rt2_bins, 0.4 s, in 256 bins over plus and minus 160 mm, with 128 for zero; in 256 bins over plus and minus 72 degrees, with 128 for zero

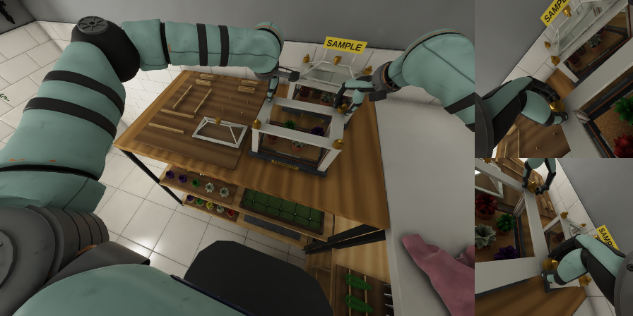R 623 -115 150, 0 -2 -100, 78 63 -1, 25, tips 12 22 104, 18 60 106, 3 58 105. L 634 103 150, 0 -1 -100, -100 -1 0, 25, tips 14 -21 105, 20 -58 105, 5 -58 105. Base. Head 20 47. Camera 157 27 492, 50 23 -83, 34 -94 -6

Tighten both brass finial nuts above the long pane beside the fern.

0 129 128 128 128 128 210 199 128 131 128 128 123 127 128 126 128 129 128 128 128 128 211 196 127 124 128 128 131 128 129 131 128 128 128 128 128 128
